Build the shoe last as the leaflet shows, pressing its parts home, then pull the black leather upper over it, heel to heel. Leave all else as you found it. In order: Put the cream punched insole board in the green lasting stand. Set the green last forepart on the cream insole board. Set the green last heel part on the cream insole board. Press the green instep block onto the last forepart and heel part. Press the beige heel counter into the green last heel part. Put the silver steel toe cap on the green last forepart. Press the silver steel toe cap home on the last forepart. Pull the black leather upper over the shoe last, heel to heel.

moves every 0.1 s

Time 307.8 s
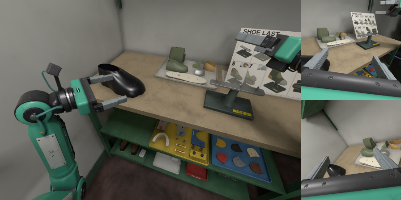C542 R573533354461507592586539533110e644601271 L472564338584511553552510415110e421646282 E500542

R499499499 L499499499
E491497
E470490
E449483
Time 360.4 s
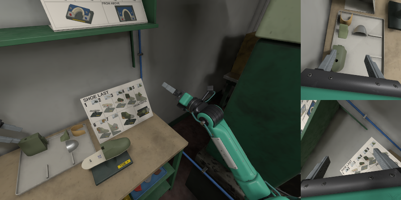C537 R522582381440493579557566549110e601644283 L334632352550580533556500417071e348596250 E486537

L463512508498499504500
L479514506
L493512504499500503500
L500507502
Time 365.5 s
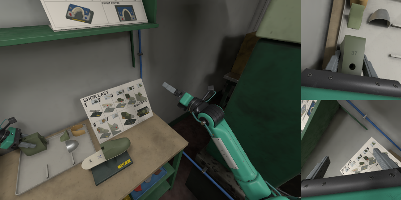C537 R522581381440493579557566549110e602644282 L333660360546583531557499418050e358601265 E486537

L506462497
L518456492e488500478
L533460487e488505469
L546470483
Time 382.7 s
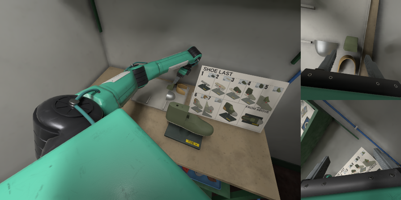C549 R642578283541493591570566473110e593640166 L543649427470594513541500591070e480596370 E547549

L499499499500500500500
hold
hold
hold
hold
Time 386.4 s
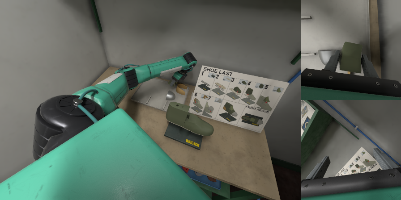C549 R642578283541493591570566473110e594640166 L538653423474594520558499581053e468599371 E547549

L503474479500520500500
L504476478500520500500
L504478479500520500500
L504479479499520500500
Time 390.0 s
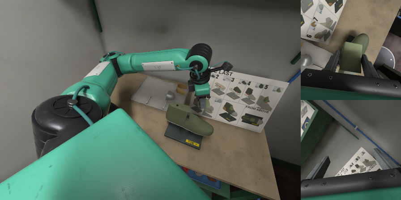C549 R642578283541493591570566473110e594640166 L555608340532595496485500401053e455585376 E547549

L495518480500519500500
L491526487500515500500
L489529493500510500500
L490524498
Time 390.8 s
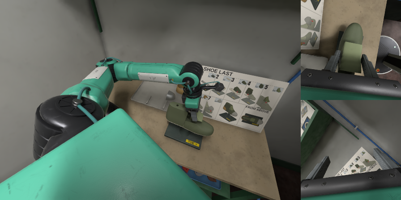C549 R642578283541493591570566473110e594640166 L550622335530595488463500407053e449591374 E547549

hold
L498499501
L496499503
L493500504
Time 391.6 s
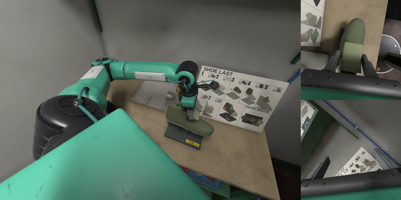C549 R642578283541493591570566473110e594640166 L547623338530595488463500407053e445590374 E547549

hold
hold
L499499499
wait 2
L499500499
L499501499
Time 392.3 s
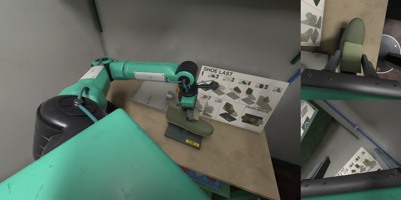C549 R642578283541493591570566473110e594640166 L547623337530595488463500407053e444590374 E547549

L499502499
L499502499
L499502499
L499502499
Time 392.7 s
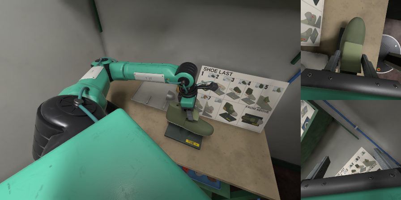C549 R642578283541493591570566473110e594640166 L547625337530595488463500407053e444590374 E547549

L499503499
L499504499
L499504499
L499505499
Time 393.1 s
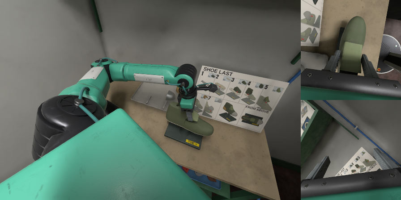C549 R642578283541493591570566473110e594640166 L547626337530595488463500407053e444591373 E547549

L499505499
L499505499
L499505499
L499504499
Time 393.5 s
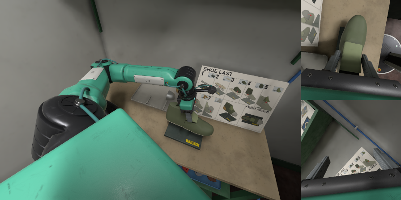C549 R642578283541493591570566473110e594640166 L547629337530595488463500407053e443592373 E547549

L499503499
L499503499
L499503499
L499503499
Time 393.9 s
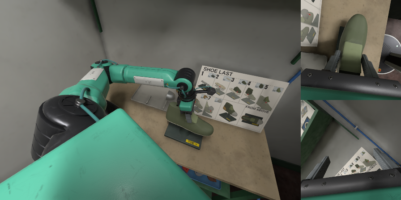C549 R642578283541493591570566473110e594640166 L547631337530595488463500407053e443592373 E547549

L499503499
L499499499
hold
hold
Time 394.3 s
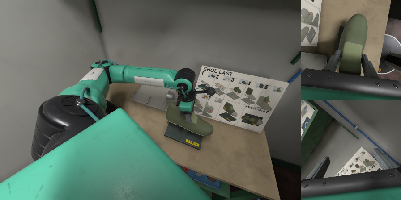C549 R642578283541493591570566473110e594640166 L547631337530595488463500407053e443593373 E547549

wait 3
L500501499
L500503499
L499504499
L499505500500500501500
L499507500
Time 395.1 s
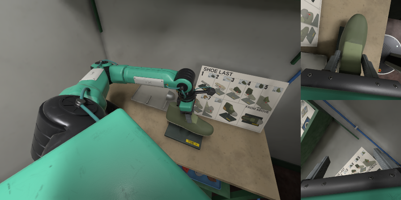C549 R643578283541493591570566473110e594640167 L547631338530595488463500407053e443593373 E547549

L499508499
hold
L499509499
hold
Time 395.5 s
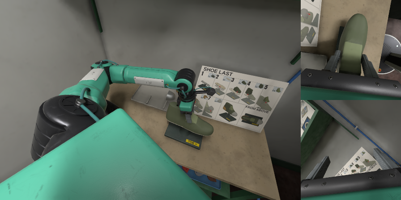C549 R643578283541493591570566473110e594640167 L547631338530595488463500407053e443593373 E547549

hold
L499504499
L499501499
L499498499
L499497499
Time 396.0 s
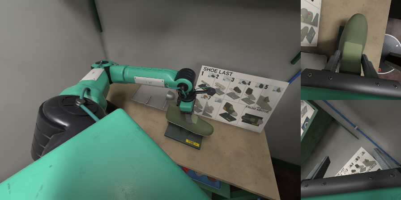C549 R643578283541493591570566473110e594640166 L547631337529595488463500407053e443593373 E547549

L499496499
hold
hold
L499499499
hold
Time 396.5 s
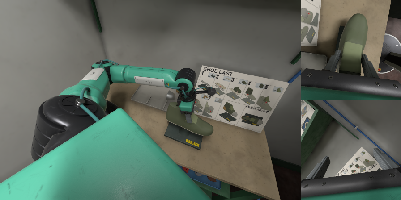C549 R642578283541493591570566473110e594640166 L547631337529595488463500407053e443593372 E547549

hold
hold
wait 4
L499499499500500500517
hold
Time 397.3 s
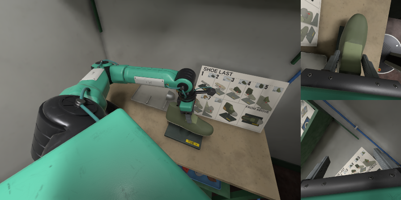C549 R642578283541493591570566473110e594640166 L547631337529595488463500407066e443593373 E547549

L500498499
hold
hold
L499499500
hold
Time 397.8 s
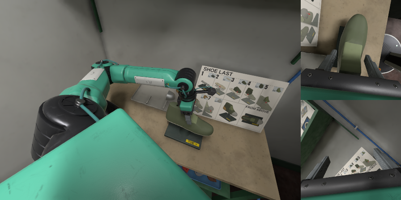C549 R642578283541493591570566473110e594640166 L547631337529595488463500407070e443593373 E547549

hold
hold
L499496499
L499490498
L497477499
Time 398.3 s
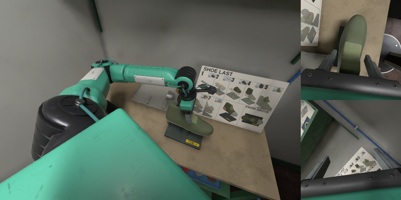C549 R642578283541493591570566473110e594640166 L547628337529595488463500407070e444592373 E547549

L496465501
L493456508500500499500
L491455515499500497500
L491463525498500495500
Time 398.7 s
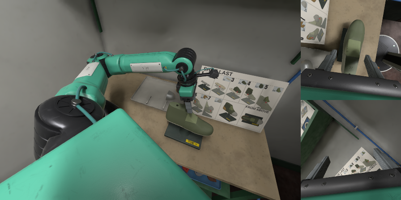C549 R642578283541493591570566473110e594640166 L544611342532594487463500407070e441585375 E547549

L493476534497500493503
L496489544496500491500
L497499551495500489505
L498506553495500488500
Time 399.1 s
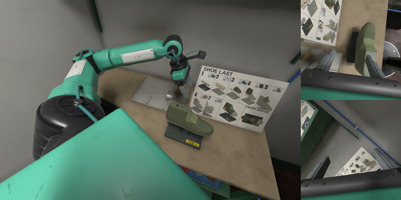C549 R642578283541493591570566473110e594640166 L542607361544588481463499407076e429581373 E547549

L498511553496500488503
L499515552496500489500
L499517552496500489500
L498519551496500489500
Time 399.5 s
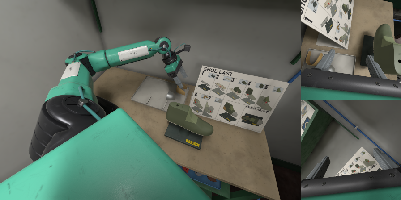C549 R642578283541493591570566473110e594640166 L542614383558578476462499408079e422582370 E547549

L497520550497500489505
L498522548497500490500
L498524548496499490500
L498527547496499490500
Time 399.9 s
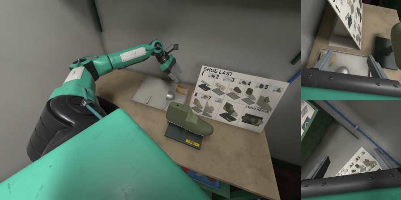C549 R642578283541493591570566473110e594640166 L541624404569567471462499407084e424588369 E547549

L498529545497500490500
L499531542497500491500
L500533539497500492503
L503532530498500493500
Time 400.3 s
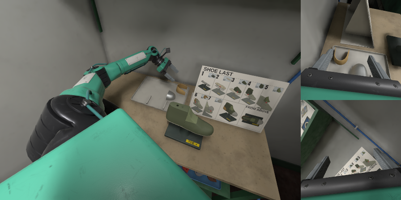C549 R642578283541493591570566473110e594640166 L540637422576556468462499408087e435597369 E547549

L507528521499500494500
L508521510
L508513502500500499500
L505505498
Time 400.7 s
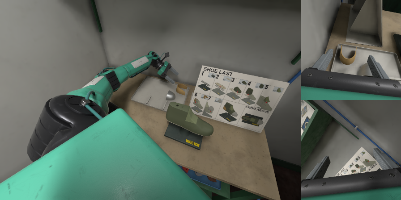C549 R642578283541493591570566473110e594640166 L543646426579552467462500408087e446602368 E547549

L502501498
hold
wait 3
L500498498
L500497498
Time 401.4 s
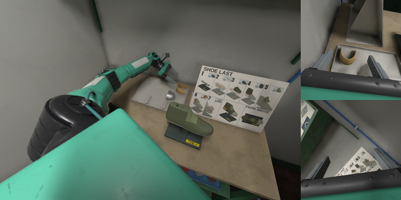C549 R642578283541493591570566473110e594640166 L543646426579552467462500408087e447603368 E547549

hold
hold
hold
L506502497500500500491
L513507494
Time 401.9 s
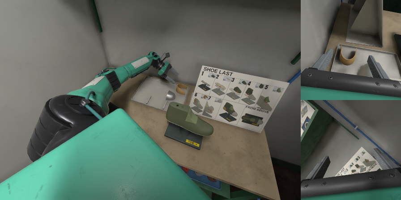C549 R642578283541493591570566473110e594640166 L544646426579552467462500408084e447603368 E547549

L523516491500500501500
L528522489
L528526488
L522526490
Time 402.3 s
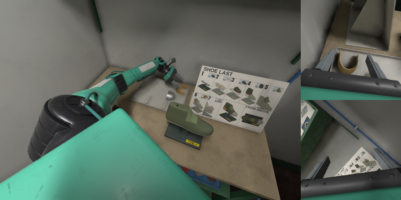C549 R642578283541493591570566473110e594640166 L555655422578553467462500408078e456607367 E547549

L514523493
L508518496
L503511498
L501505498
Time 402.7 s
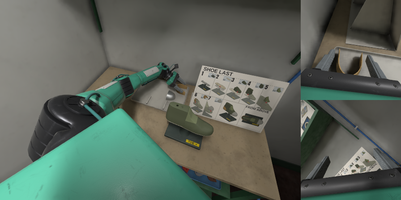C549 R642578283541493591570566473110e594640166 L559663420578553467461500408078e463609365 E547549

hold
hold
L500499499500500500460
L500499499500500500460
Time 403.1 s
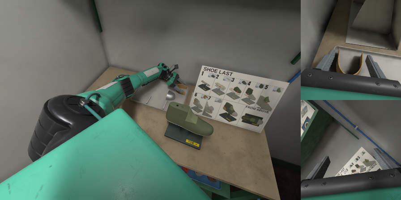C549 R642578283541493591570566473110e594640166 L559664420578553467462500408068e463609365 E547549

L500499498500500500460
L500498498500500500490
L499498499500500500490
L499498499500500500490
hold
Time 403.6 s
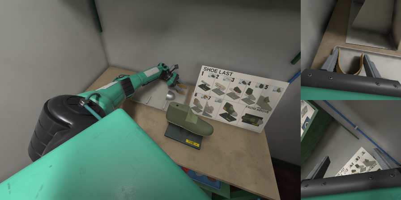C549 R642578283541493591570566473110e594640166 L559664420578553467462499408062e463609365 E547549

hold
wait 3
L500495499
L499491498
L497481496
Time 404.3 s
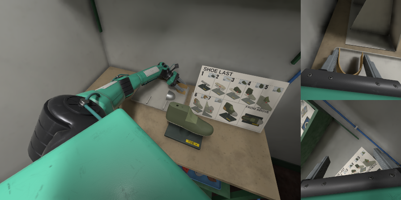C549 R642578283541493591570566473110e594640166 L559662420578553467462499408062e462609365 E547549

L493472492
L486465483
L477464473
L470466465
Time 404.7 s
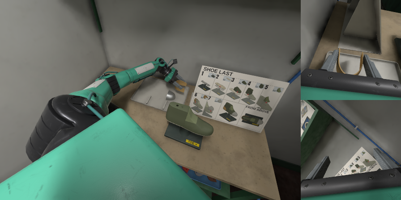C549 R642578283541493591570566473110e594640166 L552648412578554468462500407062e446606366 E547549

L467470460
L467474458499501500500
L466476458e448474493
L466476458
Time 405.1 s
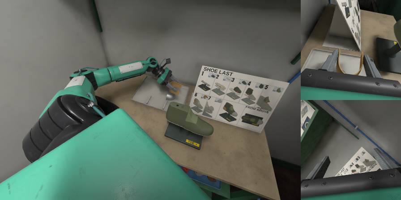C549 R642578283541493591570566473110e594640166 L539638396578554468462500408062e421598363 E547549

L467475457
L468475457
L468475457
L469474457
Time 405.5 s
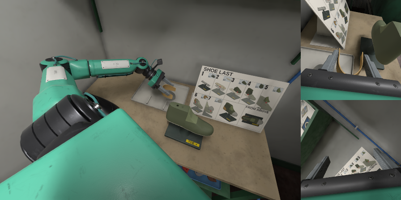C549 R643578283541493591570566473110e594640166 L526628379578554468462500408062e402581359 E547549

L470473456499502500500
L472473456
L474473456e488418490
L482475457500501500500
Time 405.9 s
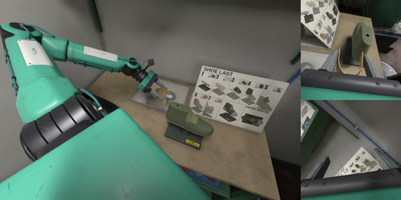C549 R643578283541493591570566473110e594640166 L515617361577554466461499408062e394549356 E547549

L491480460
L503503471500501500500
L510524484
L511529493
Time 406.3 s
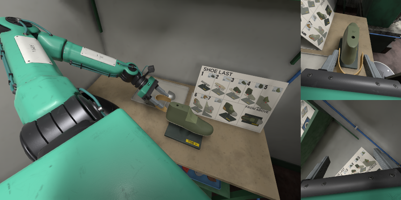C549 R643578283541493591570566473110e594640167 L517621351577553465460499409062e393545356 E547549

L506520497
L502509498
hold
hold
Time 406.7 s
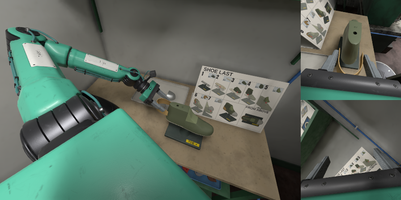C549 R643578283541493591570566473110e594640166 L518625351577554466460499409062e394552357 E547549

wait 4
L499499499
hold
hold
hold
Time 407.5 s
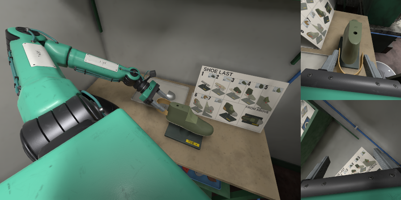C549 R643578283541493591570566473110e594640166 L518625351577554466460499409062e394552357 E547549

L503500497
L507500494
L513501491
L517503490
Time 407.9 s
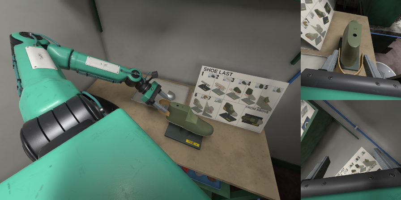C549 R643578283541493591570566473110e594640166 L521625349577554465460499409062e394558357 E547549

L520506489501500499500
L521507489
L517508491
L511508493
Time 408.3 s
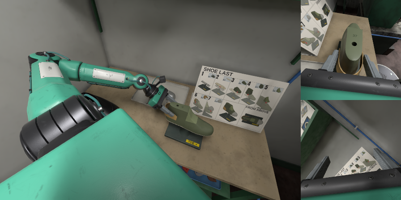C549 R643578283541493591570566473110e594640166 L529629345577553466460500409062e397575357 E547549

L504506496
L501504498
hold
hold
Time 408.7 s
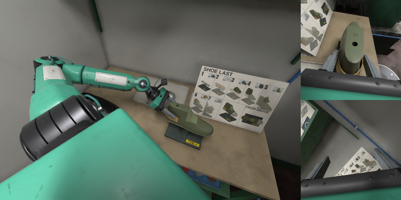C549 R643578283541493591570566473110e594640166 L531631345577553466460500409062e398578357 E547549

hold
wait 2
L500500498500499501500
L500502498
L500502499
